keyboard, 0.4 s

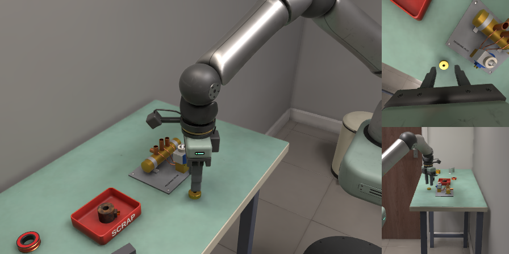R 10 509 627, -3 100 2, -8 -2 100, 45. Camera 560, 0 52 86, 100 0 0

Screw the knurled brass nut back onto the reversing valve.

> f2 s3 k1 q1 l2
